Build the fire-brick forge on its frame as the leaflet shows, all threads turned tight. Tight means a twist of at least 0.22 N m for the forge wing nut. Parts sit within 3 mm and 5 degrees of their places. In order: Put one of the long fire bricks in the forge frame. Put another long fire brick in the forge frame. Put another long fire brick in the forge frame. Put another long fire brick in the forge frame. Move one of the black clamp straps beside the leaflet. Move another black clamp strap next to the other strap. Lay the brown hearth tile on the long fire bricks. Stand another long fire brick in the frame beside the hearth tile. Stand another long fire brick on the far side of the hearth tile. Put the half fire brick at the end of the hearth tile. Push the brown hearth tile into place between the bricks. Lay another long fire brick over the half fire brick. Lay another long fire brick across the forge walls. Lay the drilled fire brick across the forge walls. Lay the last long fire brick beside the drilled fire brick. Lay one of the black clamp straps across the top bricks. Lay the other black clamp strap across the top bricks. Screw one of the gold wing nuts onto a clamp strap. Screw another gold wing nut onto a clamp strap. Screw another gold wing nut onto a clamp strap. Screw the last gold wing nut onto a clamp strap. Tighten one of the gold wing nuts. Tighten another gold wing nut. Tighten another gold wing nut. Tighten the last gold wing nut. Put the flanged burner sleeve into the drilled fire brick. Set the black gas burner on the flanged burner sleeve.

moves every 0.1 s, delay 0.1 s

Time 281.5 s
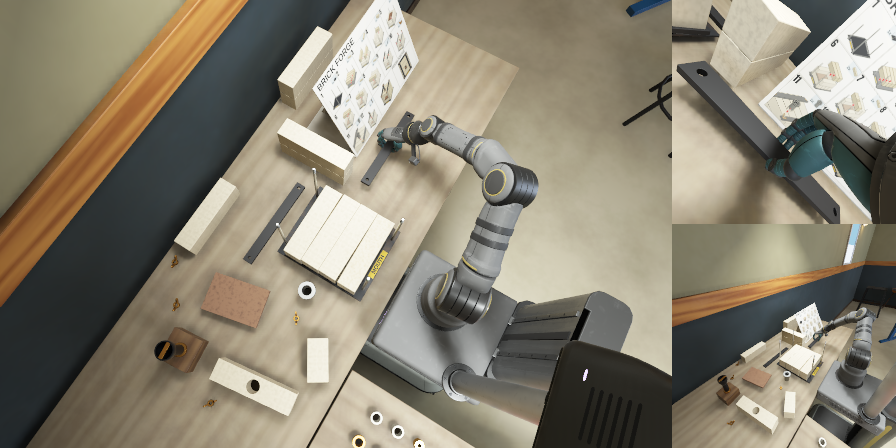C574 R546798398499600500415500552024t514523605i518560605m504560605e595703330

hold
hold
hold
hold
hold
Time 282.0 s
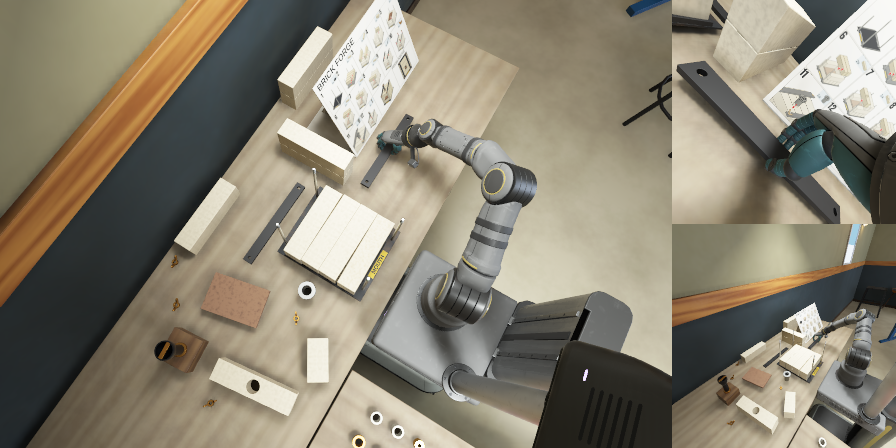C574 R546800398499600500415500552024t514523605i518560605m504560605e596705331

R499498499
hold
hold
hold
R499502499501499500500
R499507499
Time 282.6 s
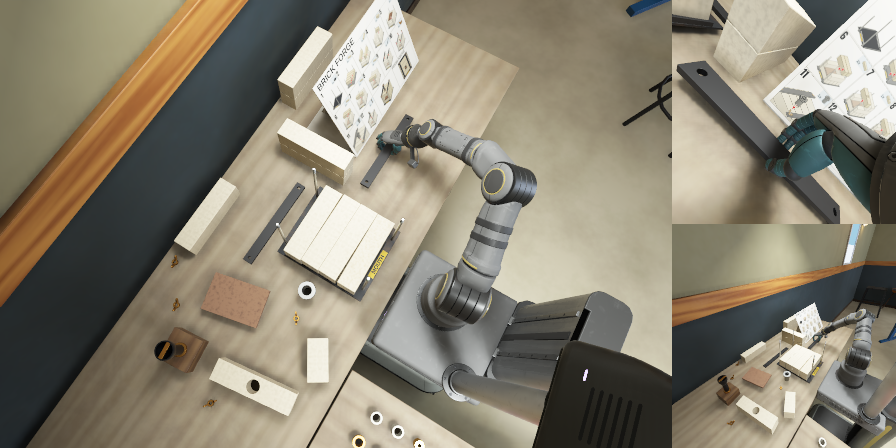C574 R546800398499600500415500552024t514523605i518560605m504560605e596705331

R499509500
R499507500
hold
hold
R500499500
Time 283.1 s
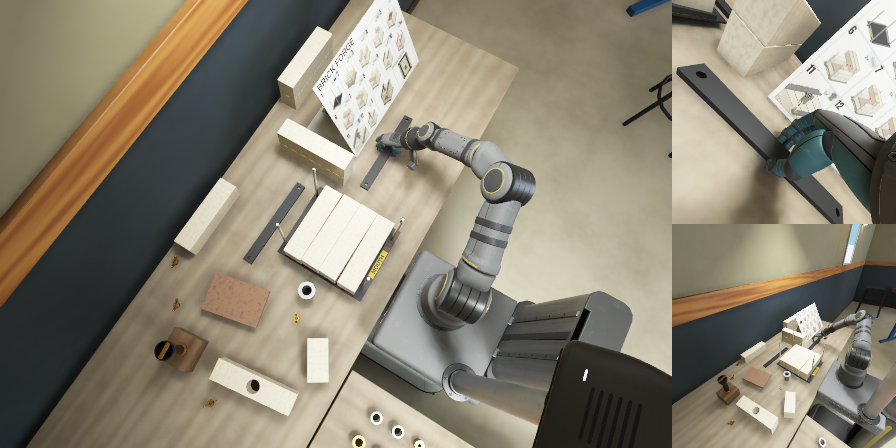C574 R546803398499600501414499551024t514523605i518560605m504560605e596707332

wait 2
R500501500t501517494i499489497m500494498
Rt500506498i500496499m500498499
Rt500499500i500501500m500501500
Rt500499500i500501500m500501500
Rt500498500i500502500m500502500
Rt500498500i500502500m500502500
Rt500492500i500505500m500505500
Rt499484500i500510500m500510500
Rt499482500
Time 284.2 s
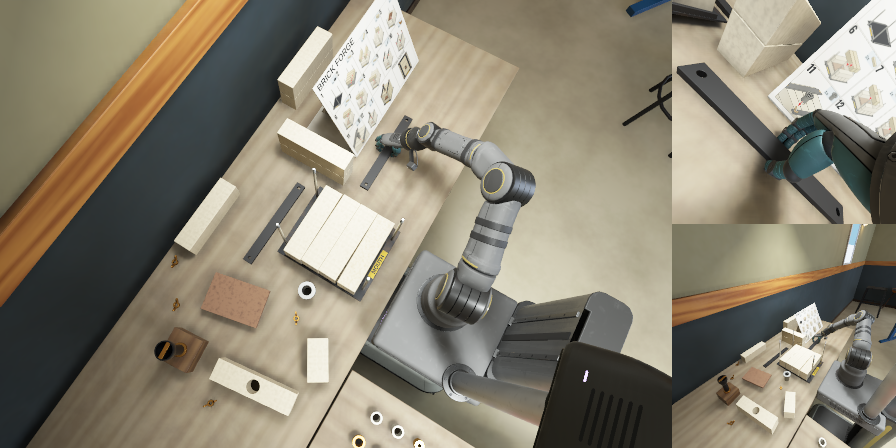C574 R546804398499600501414499551031t514520604i518564605m504564605e596707332

Rt499484499i500504500m500505500
Rt499489499m500501500
Rt499497499
Rt500504500
Rt500506501
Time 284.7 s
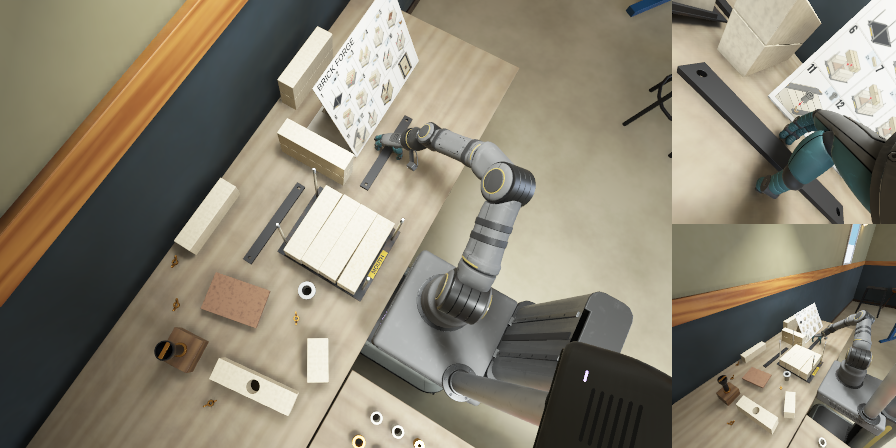C574 R546804398499600501414499551059t513500604i518571605m504572605e596707332

R499497500t500505501
R499484500m499500500
R499467500t500502500
R500448500
R499436499
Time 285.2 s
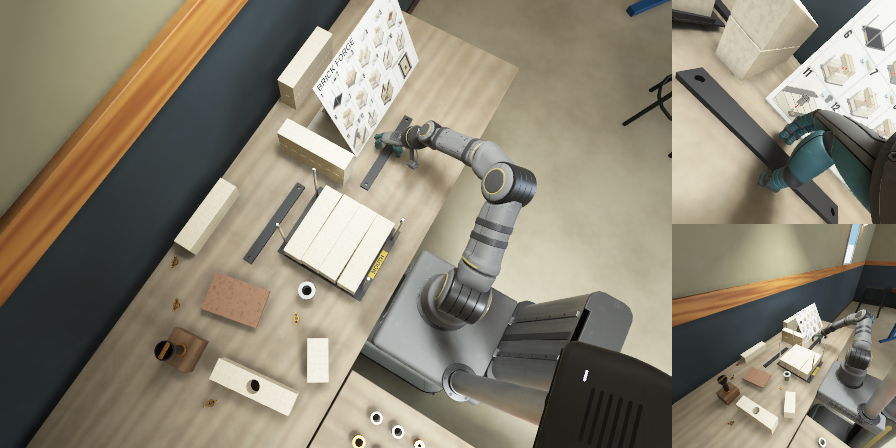C574 R546800398499600501414499551053t513506605i518571605m503572605e596705331

R495430497m501500500
R488430492
R477435485499499500500
R466442477499498500500
R457451471499497500500
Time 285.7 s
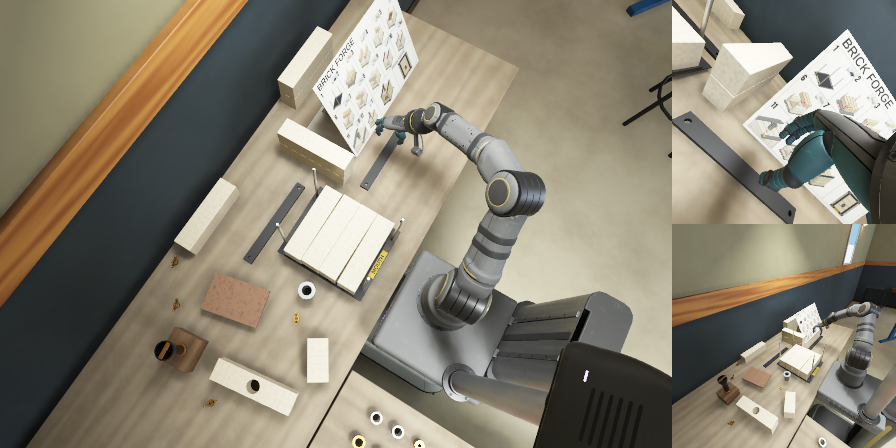C574 R543774396499600501414499551052t513507604i518571605m504572605e591690321

R452457467500496500500
R447463464500496500500
R445467463500496500500
R443471462500496500500
R443473461500496500500
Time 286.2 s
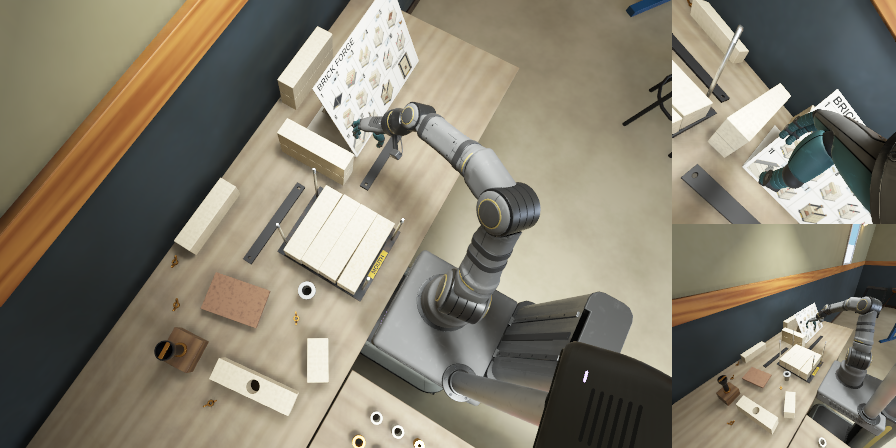C574 R525756384500600501412499547052t513507604i518571605m504572605e582679309

R443475461499496500500
R442477460499495500500
R441479460499495500500
R441481460500496500500
R440484460500496500500
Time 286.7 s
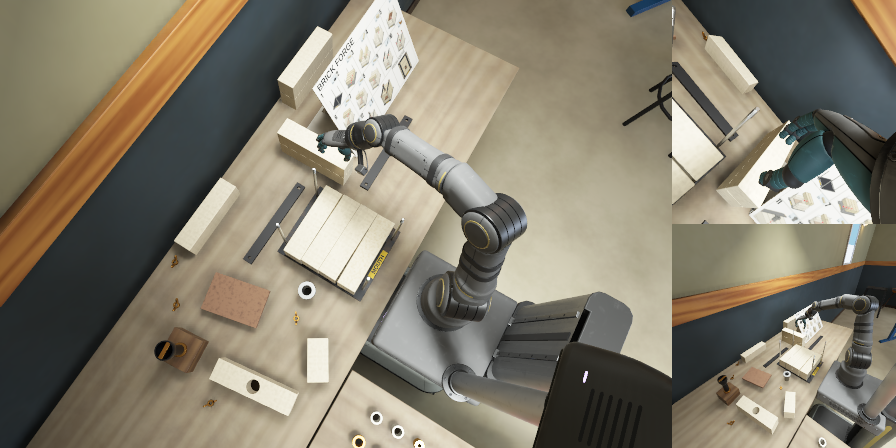C574 R502747368500600500409500542052t513507604i518571605m504572605e573676302

R440488460500496501500
R439494459500495501500
R439500459500496501500
R441511460500496500500
R445523462500496500500
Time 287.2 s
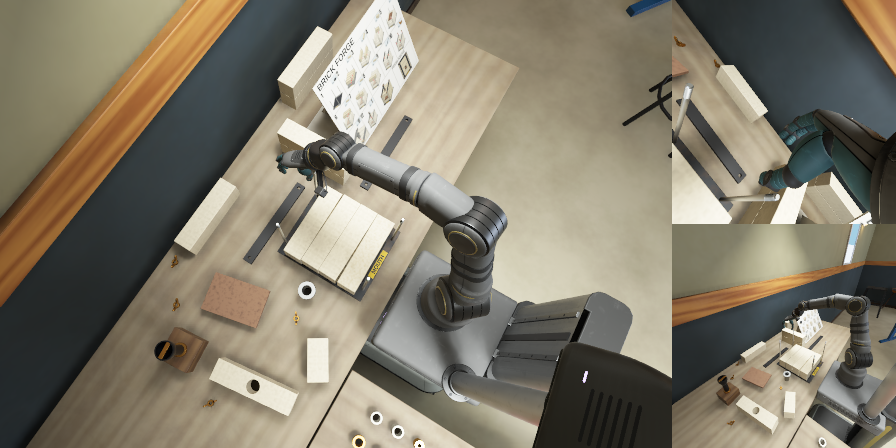C574 R478742352500600500407500537052t513507604i518571605m504572605e565676301

R454539468
R464552475500497500500
R477562484
R487569491
R495572496
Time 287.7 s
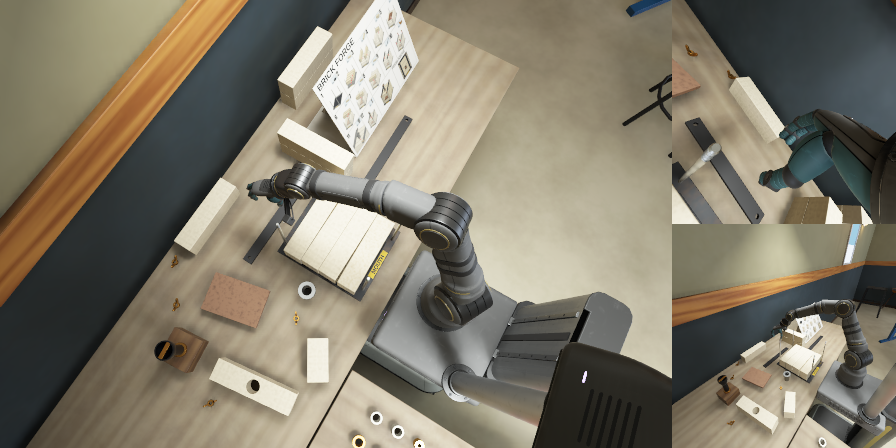C574 R460757340500600500405500533052t513507604i518571605m504572605e552682305

R499573499
R500572500
R501570500
R501561500
R501549500
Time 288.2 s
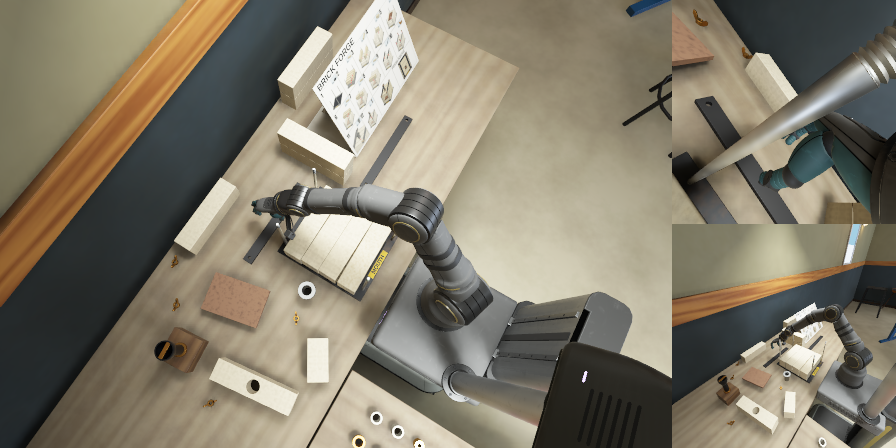C574 R458786339500600500405500532052t513507604i518571605m504572605e542692311

R500531500
R500516501
hold
hold
R501500500
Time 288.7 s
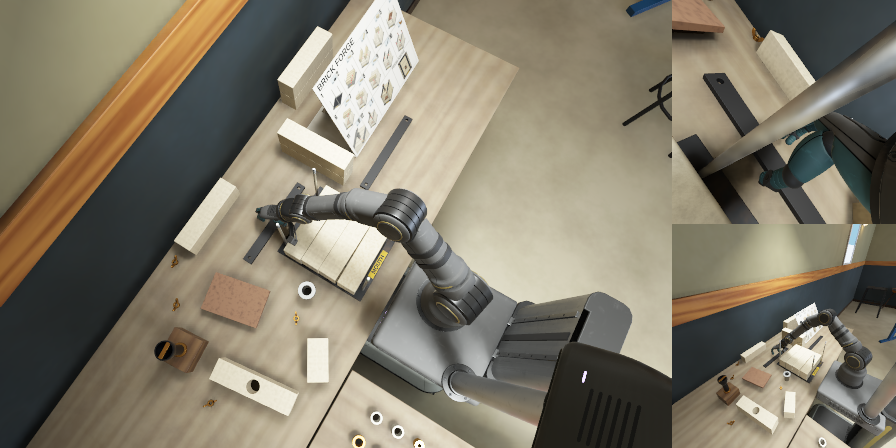C574 R458799339500600500405500532052t513507604i518571605m504572605e537698313

hold
hold
R501506501t500505500i500495500m500495500
R501512501500500501500
R501514501t500505500i500495500m500495500
R500511501t500504500i500495500m500495500
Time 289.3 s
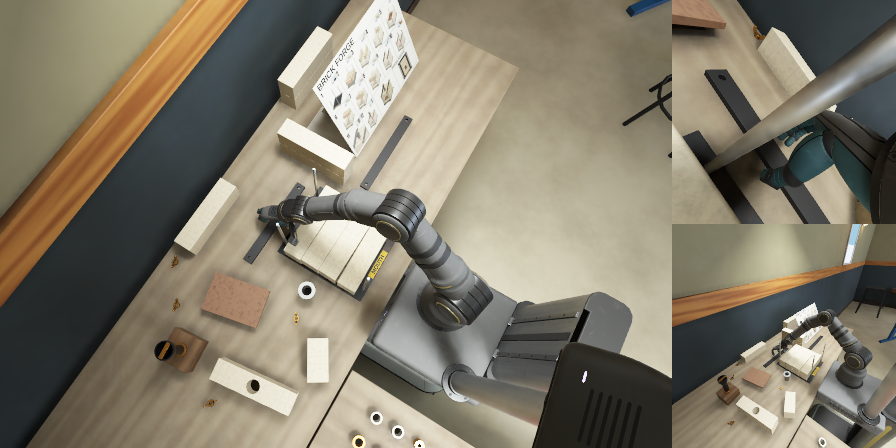C574 R458801339500600500405500532045t513510604i518568605m504568605e536699313

R500506501t500504500i500495500m500495500
Rt500504500i500495500m500495500
Rt500504500i500499500m500495500
R501501500t500504500m500495500
Rt500504500m500495500
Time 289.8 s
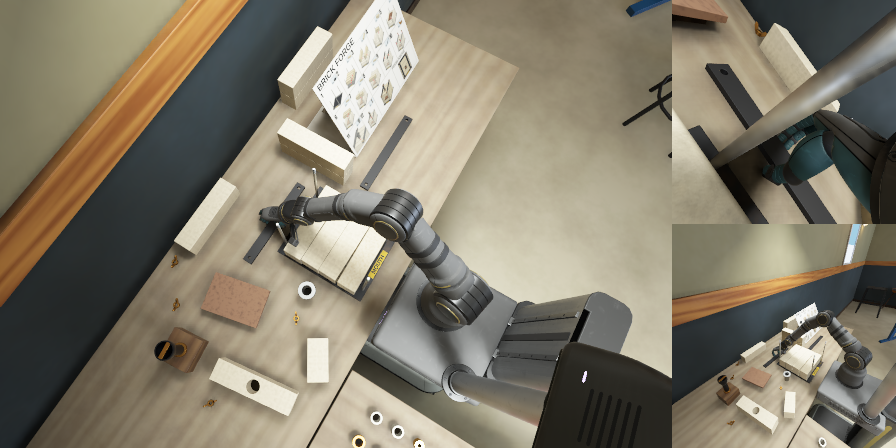C574 R458804340499600500405499532034t513515605i518563606m504560605e535701314

Rt500505500m499500500
Rt500505500
Rt500505500
Rt500506500
Rt500506500
Rt500506500
Rt500507500
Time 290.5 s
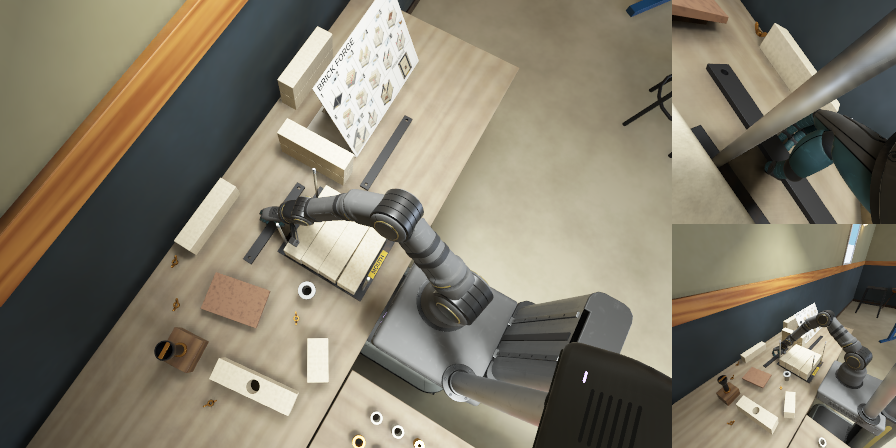C574 R459803339499600500405499532029t513521605i518564606m503561606e535701314

Rt500503499
Rt501511497i499493499m501496499
Rt502519493i499487497m501493497
Rt502524491i499484496m501491497
R500499500
R500495500
R499487500
R499475500t501522492
R500458501
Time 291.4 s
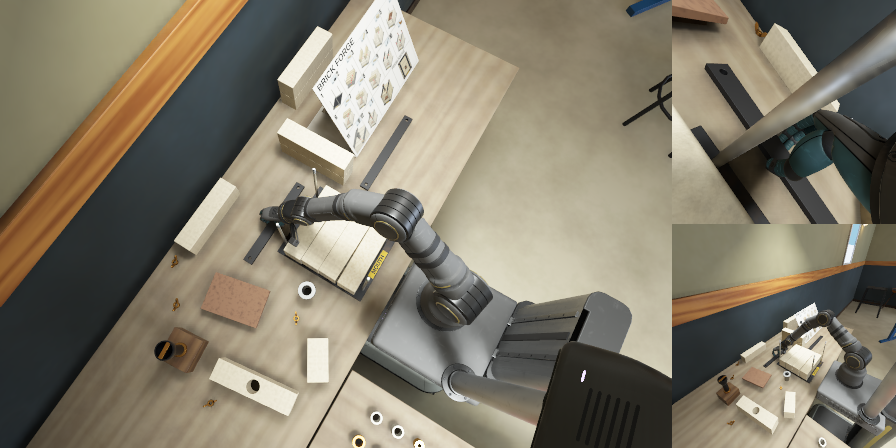C574 R458802339500600500405500532025t513524604i517562605m504560605e536700314

R501441501
R501430500
R500425500
R501424500
R501423500
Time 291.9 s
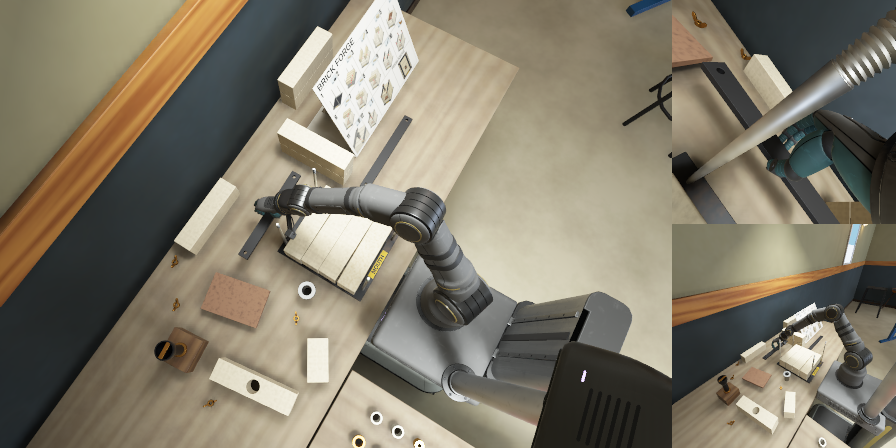C574 R458779339499600500405499532025t512524604i517562605m504560605e544690310

R504423502
R510425505e528481489
R520430510
R533438516
R545449522
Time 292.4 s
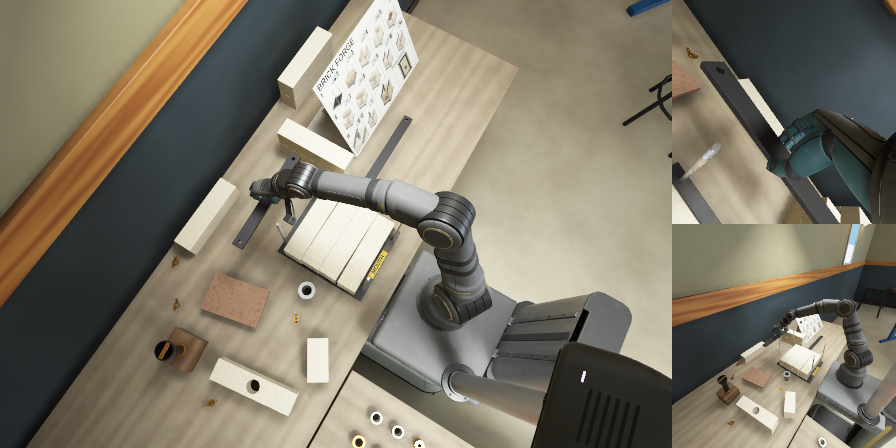C574 R462751341499600500405499532025t512524604i517562605m504560605e555681305

R554463527
R560476530500499500500
R564488532
R566498533
R566505533
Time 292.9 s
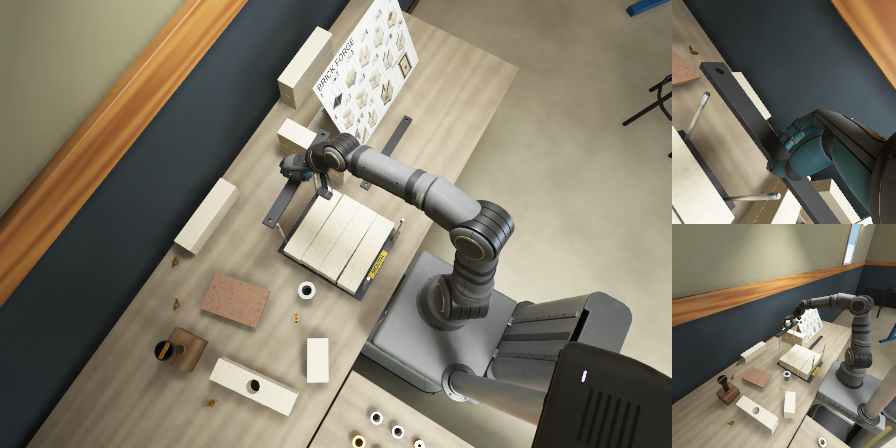C574 R484739352499600501405499532025t512524604i517562605m504560605e568675299

R566509533t503522493i500485497m499490497
R565513533
R565515533500499500500
R564516532
R564518531
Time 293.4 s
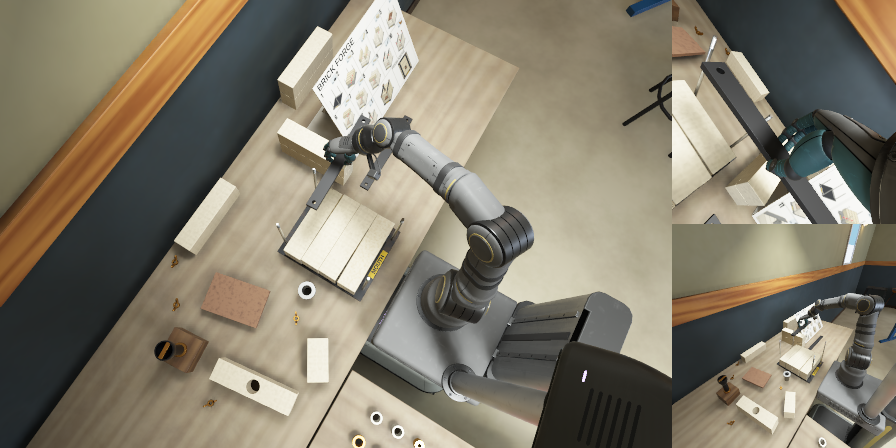C574 R510744364499600500405499531025t513523605i518561605m502559605e575673296

R563519531e522507517
R563521531
R562522531
R561525530500499499500t503523491i500486496m501492497
R560528529
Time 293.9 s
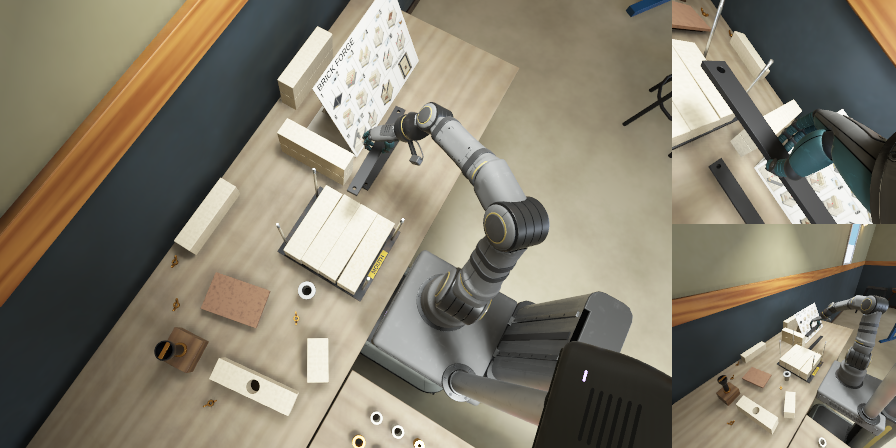C574 R533752376499600500405499531025t513523605i518561605m502559605e584676302

R557533528
R554538527
R546546523
R535555517
R522562510
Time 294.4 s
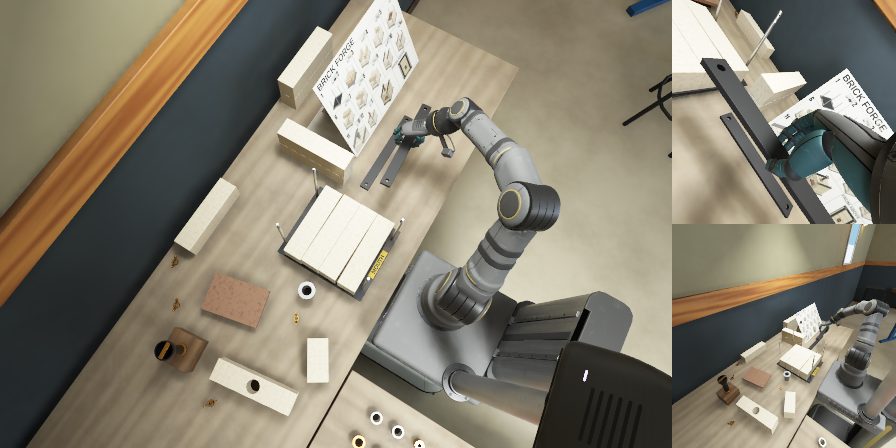C574 R555766387499600500404499530025t513523604i518561605m503559605e595685313

R511566505
R503562502
R500553500
R499538499
Rt501522492
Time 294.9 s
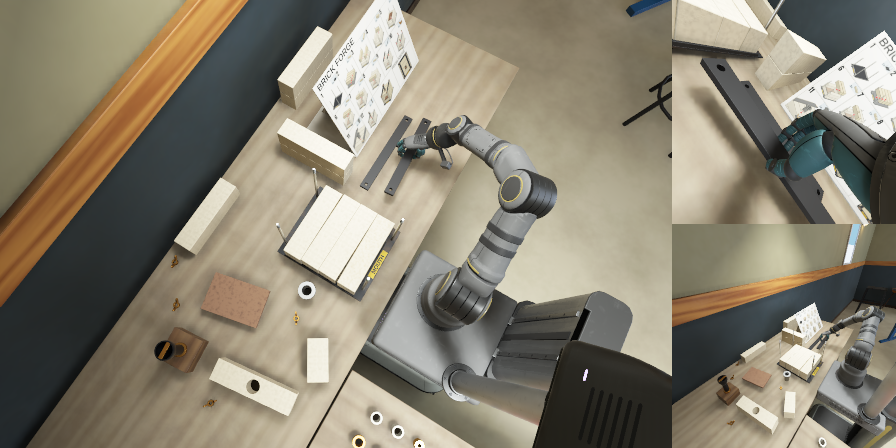C574 R561793389499600500405499530025t513523604i518561605m503559605e601698324

R499507499
hold
hold
hold
R499506500
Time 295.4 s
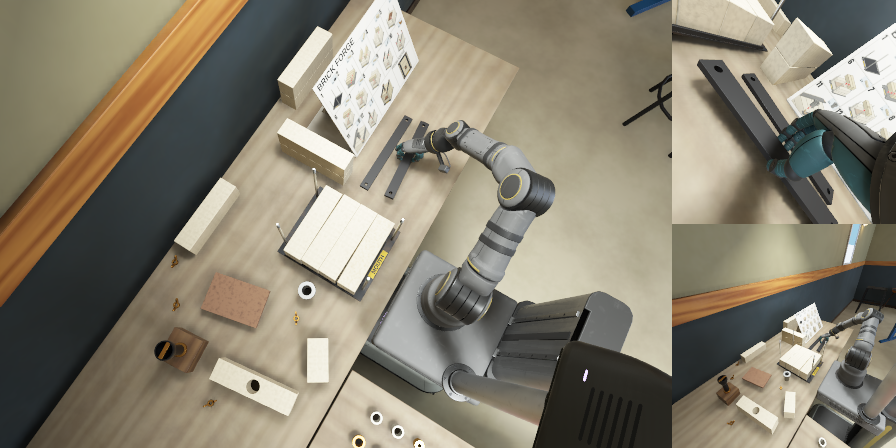C574 R561797389500600500405500530025t512523604i518561605m503559605e602701326

R499515500
R499519500
R499515500
R499508500
hold
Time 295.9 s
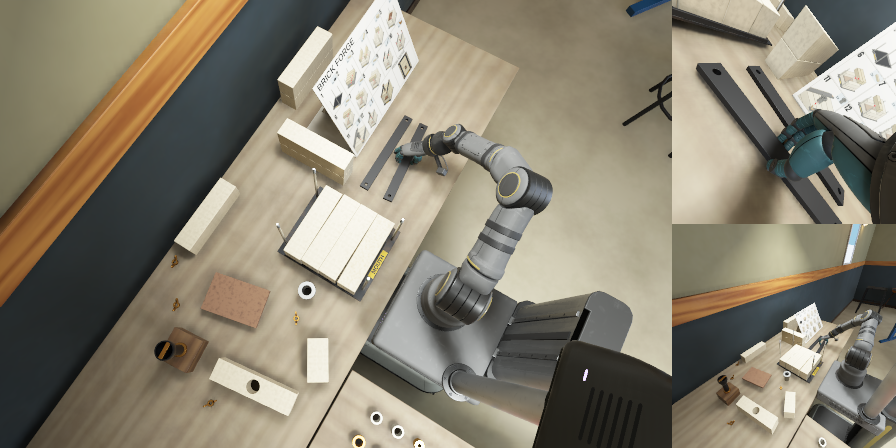C574 R561803389500600500404500530025t512523604i518561605m503559605e603704328

R500500499
hold
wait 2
R499498500t503523492i499487497
hold
hold
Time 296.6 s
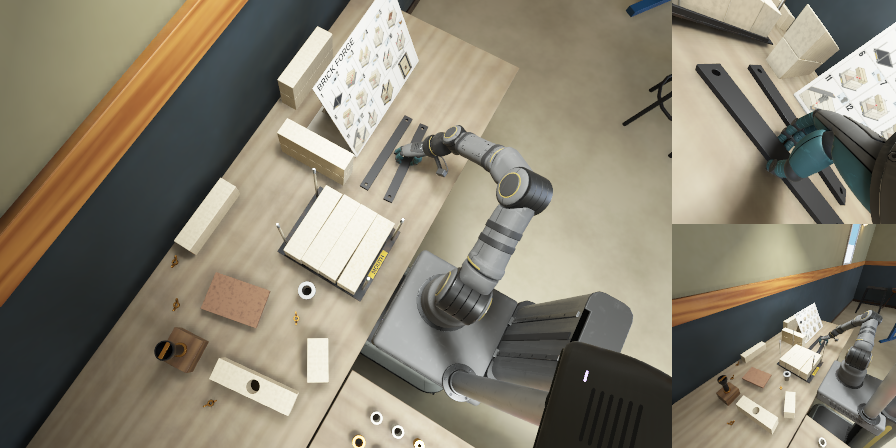C574 R561803389499600500405499530025t512523604i518561605m503559605e603705328

hold
hold
hold
hold
hold
R500500500t502516495i500491498m500495498
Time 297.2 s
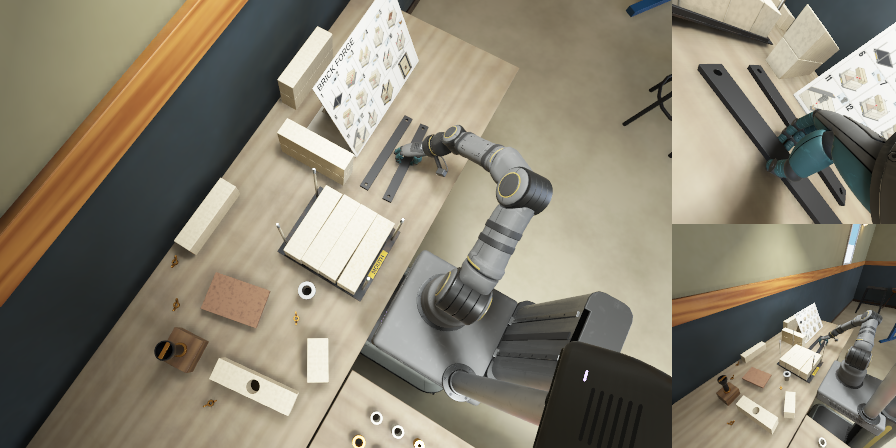C574 R561803389499600500404499530025t513523604i518561605m503559605e603705328

Rt500505499i500497500m500498500
Rt500499500i500501500m500501500
Rt500499500i500501500m500501500
Rt500499500i500502500m500502500
Rt500498500i500502500m500503500
Rt500492500i500506500m500506500
Rt500487500i500511500m500511500
Rt500483500i500515500m500515500
Rt500482500i500517500m501517500
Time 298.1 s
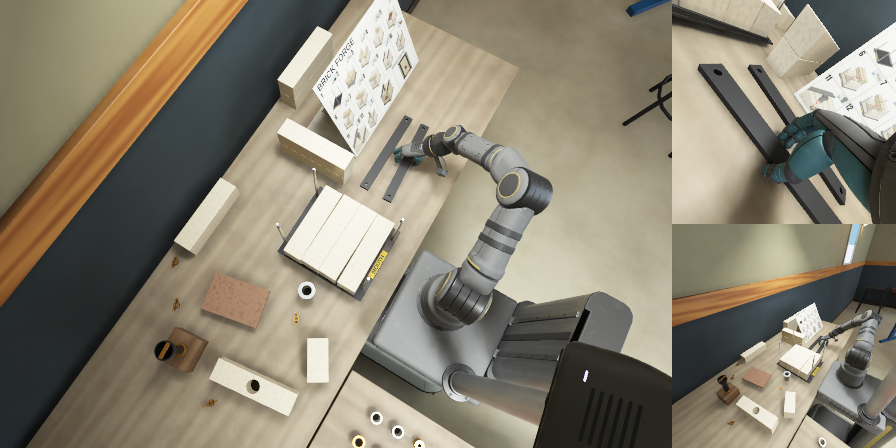C574 R561803389500600500404499530042t513514605i518569606m503567605e603705328

Rt500483499i500517497m501518500
Rt500483496i500516494m500518497
Rt500483493i500516491m500515495
Rt502482491i500518488m500518490
Rt500487492m500517489
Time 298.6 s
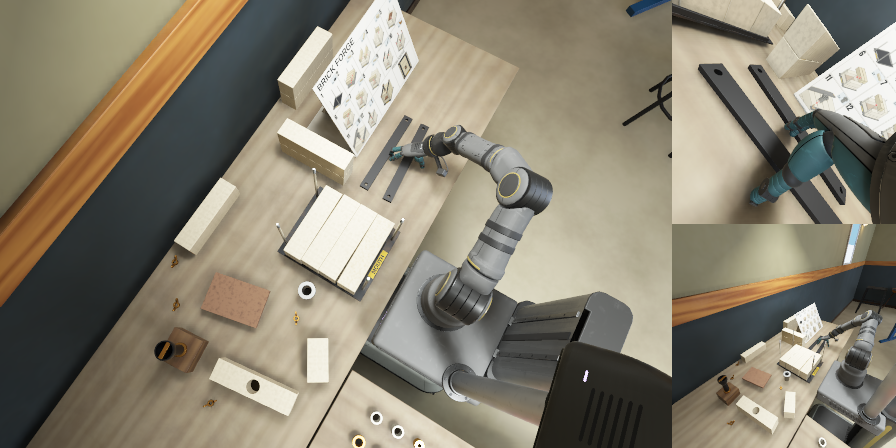C574 R561803389500600500405500530081t513487602i518593602m503591604e603705328

R498499500t499493495i500509492m500515490
Ri500501499m500511492
Rt500499499m500502499
Rm500497503
Rm500496504
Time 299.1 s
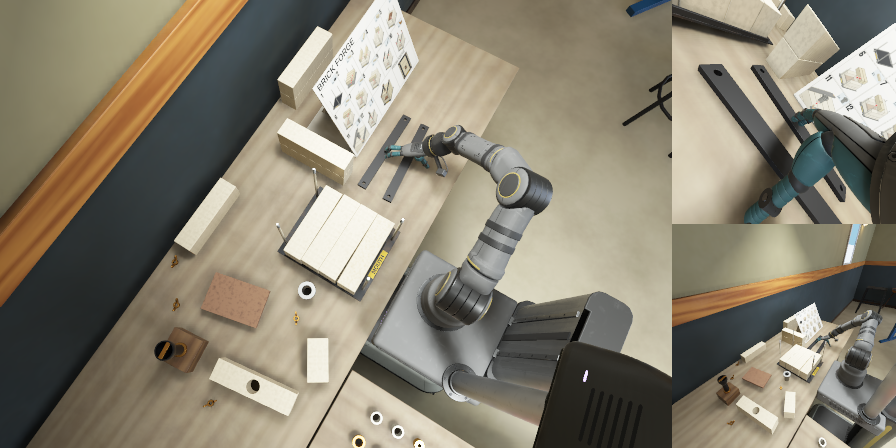C574 R561803389500600500404499530081t512474594i518606594m504610591e603705328

R499496500i500499500
R499483500500498500500m500498501
R499466501500497500500
R500447501500494500500
R498435499500492500500
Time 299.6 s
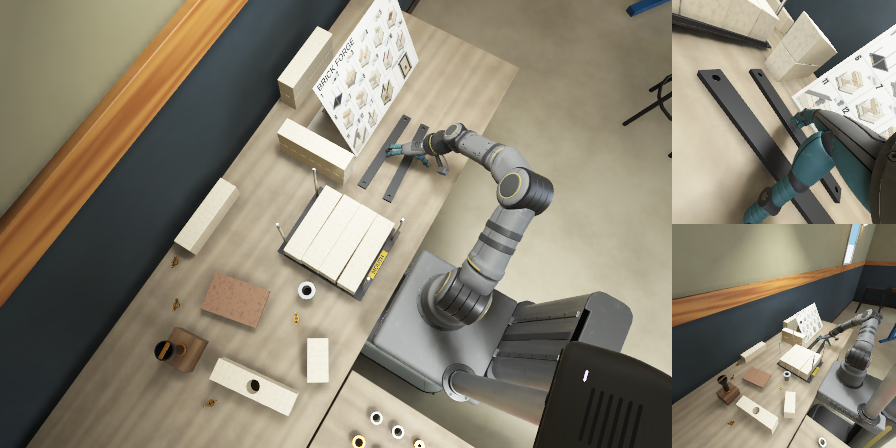C574 R561799389500600500404499528081t513474594i518604594m504605595e603702326

R494429495500489500500
R487431489500487501500
R475438479500485501500
R464448469499484501500
R454458461499483500500
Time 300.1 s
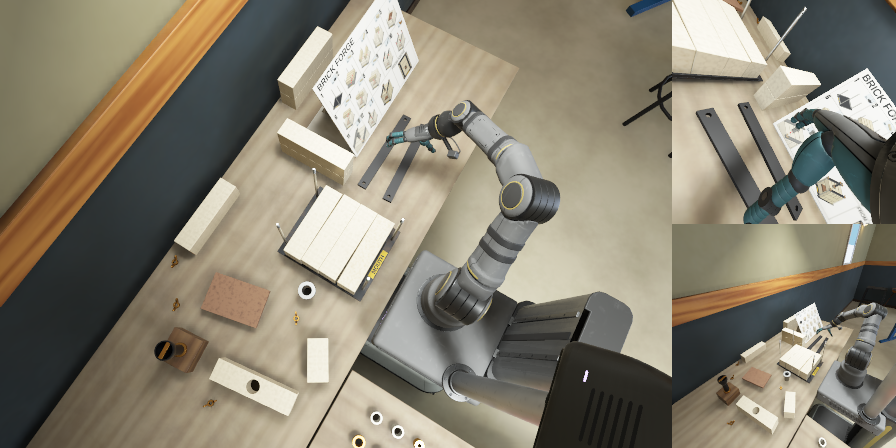C574 R558773387499600501401499514081t513474594i518604594m504605595e598690318

R449466456499483500500
R447472454500483500500
R446477453500483500500
R445480452499483500500
R444483452499484501500
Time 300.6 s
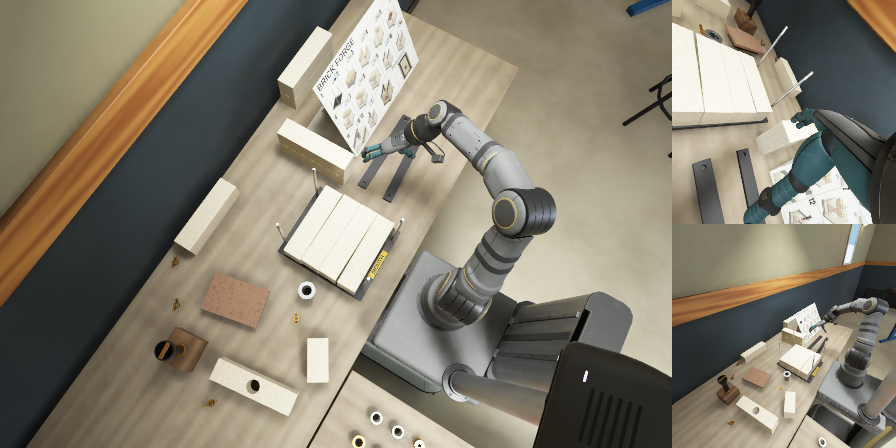C574 R539759370499600501400499491081t513474594i518604594m504605595e590680308

R443485452499484501500
R443487452500484501500
R443488452500484500500
R444488451500485500500
R444488451499485500500
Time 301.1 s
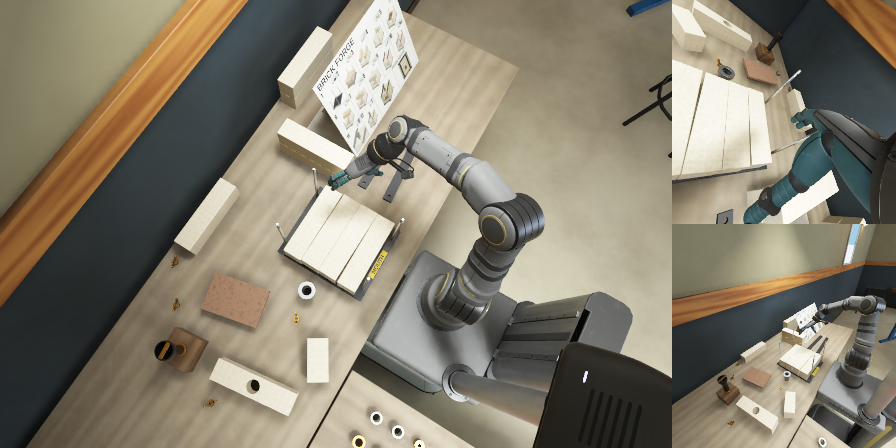C574 R516753351498600500405499469081t513474594i518604594m504605595e581676303

R444488451499485501500
R443488452499484501500
R443488452500484501500
R443488452500484501500
R444488451500485501500
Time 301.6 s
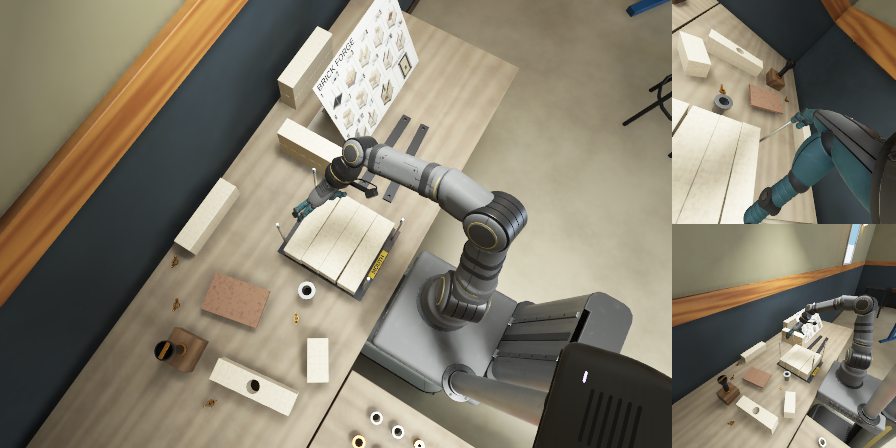C574 R493748332498600499414498450081t513474594i518604594m504605595e574677304

R444489451499485501500
R444489451499485501500
R443491451499484500500
R443493451500484500500
R443497451500484501500
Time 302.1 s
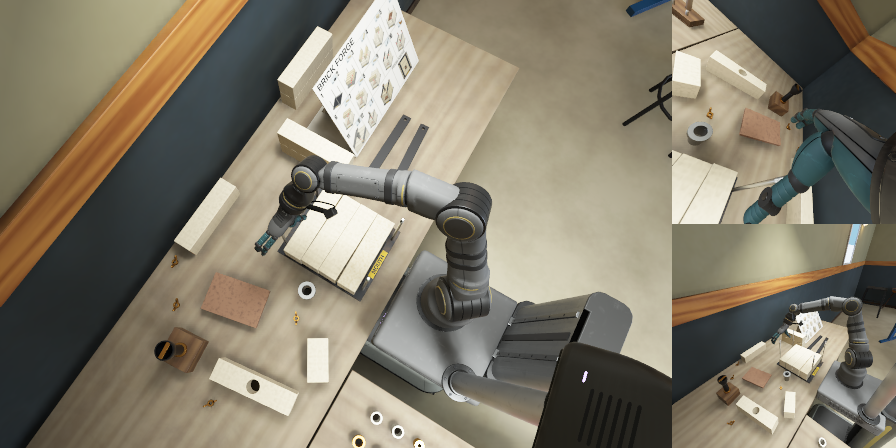C574 R471744313498600498426498432081t513474594i518604594m504605595e561682310

R443500451500484501500
R444507451499483501500
R445514452500483501500
R448527455500483501500
R455539461500484501500
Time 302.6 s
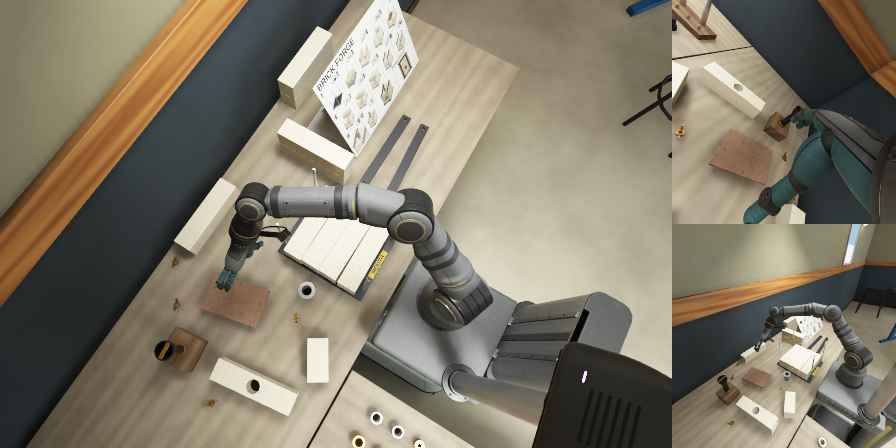C574 R448744293499600497444497417081t513474594i518604594m504605595e538695310

R466553470500486501500
R477563480500489501500
R488570490500492501500
R495573496500493501500
R499573499500494501500
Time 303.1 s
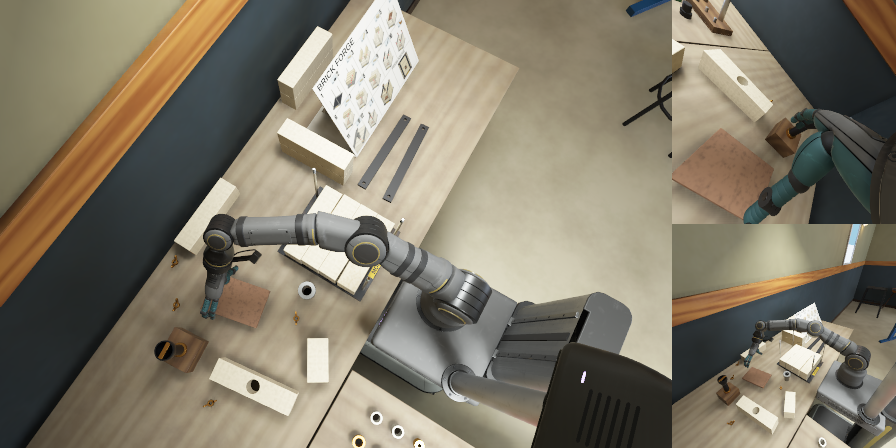C574 R434765282499600497460497408081t513474594i518604594m504605595e520715303

R500570500500494500500
R501561501
R501549500500497500500
R501530501
R500515501
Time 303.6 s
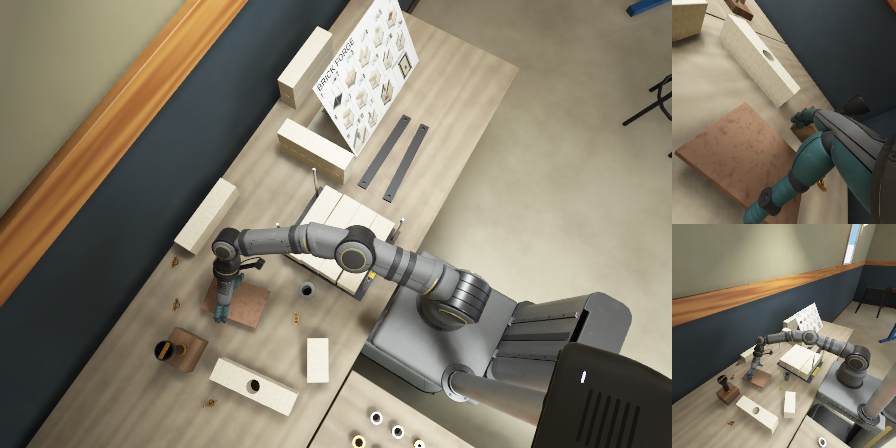C574 R434790281499600497467497406081t513474594i518604594m504605595e516729302

hold
hold
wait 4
R501499501
hold
hold
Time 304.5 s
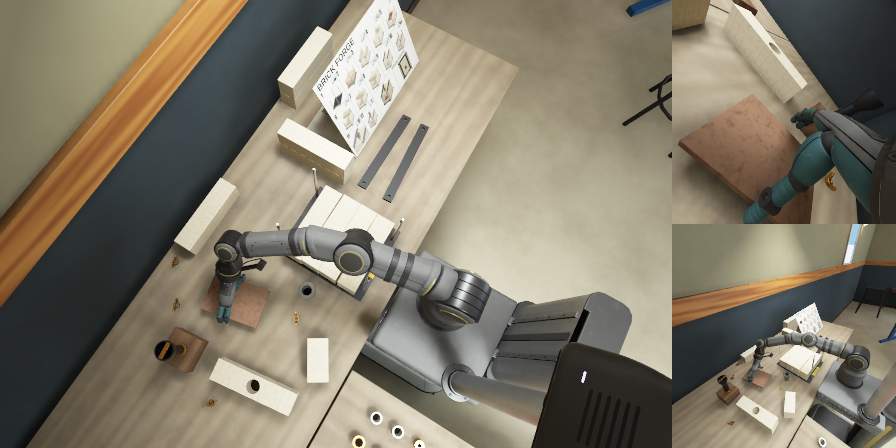C574 R434795281499600497467497406081t513474594i518604594m504605595e516732302

hold
R501504501t500503501i500497502m500497502
R501509501t500502501i500499501m500499500
R501512501t500509505i500494503m500497501
R501512501t500502502i500498502m500498502
R501510501t500504502i500495502m500497501
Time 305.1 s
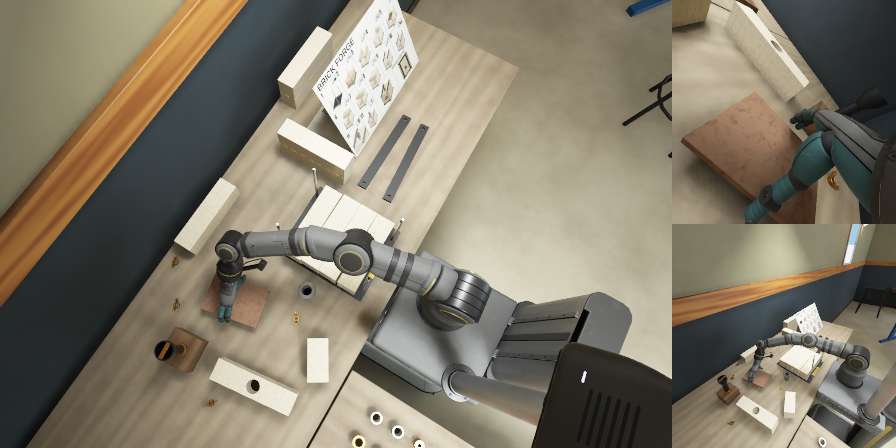C574 R434798282499600497467497406081t513477596i518602596m504603596e516733302

R501508501t500507503i500494503m500496502
R501506501t500505503i500494503m500498501
R501506501t500508504i500493504m500496502
Rt500510504i499491504m500495502
Rt500508503i500492504m500496502
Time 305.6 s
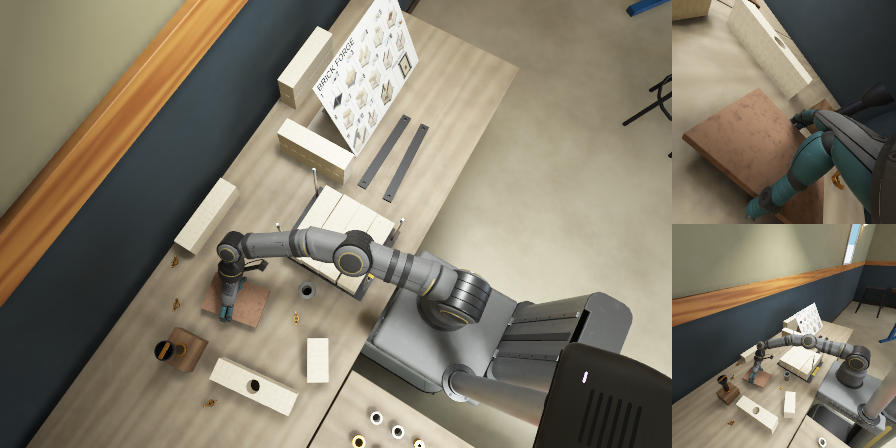C574 R434800282499600497467496406081t513479597i518601597m504601598e515735301

Rt500505502i500494503m500498502
Rt500502501i500496502m500498501
Rt500501501m500499501
Rt500501500i500497502
Rt500507503i500493503m500498500
Rt501517506i499486505m500494501
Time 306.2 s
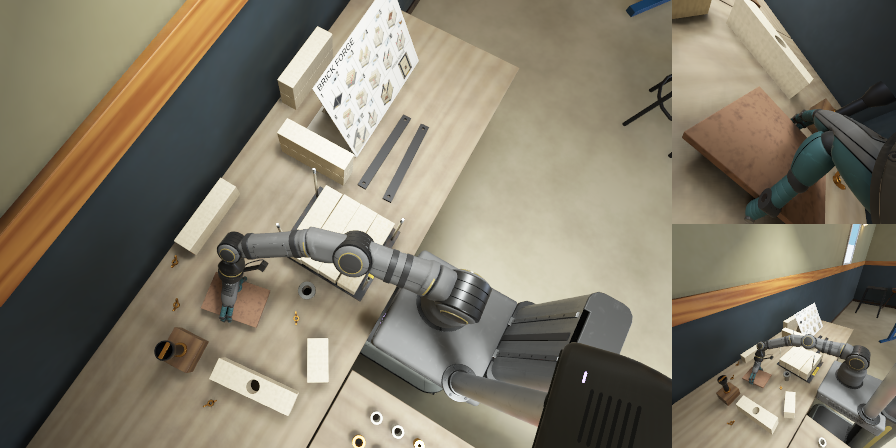C574 R434800282499600497467496406081t513479597i518602597m504601599e515735301

Rt501520507i499484506m500493502
Rt501521507i499484506m500493502
Rt501522507i500483506m500493502
Rt501523508
Rt501524508i499482507m500492502
hold
R501501501t501526507i499480507
R503494501
R508483501
R519469502499501500500
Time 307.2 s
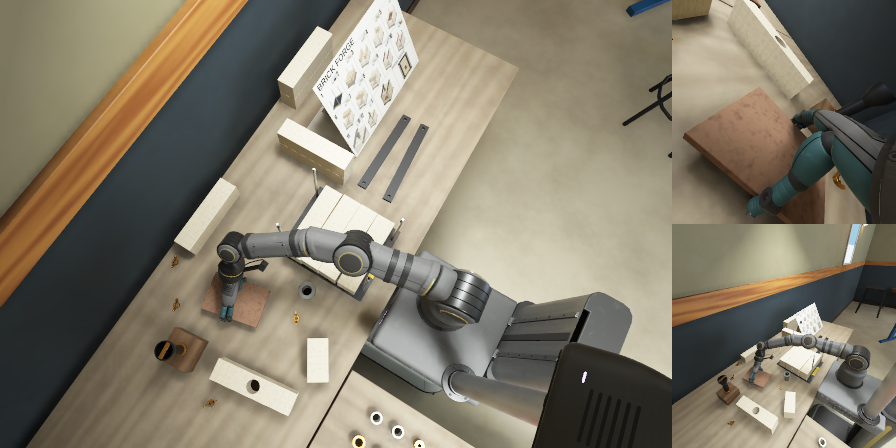C574 R434800282499600497467497406081t513481598i518601597m503600599e515734301

R530454504499502501500e529443536
R542446505499503500500
R548443506500503500500
R554446508
R558452510
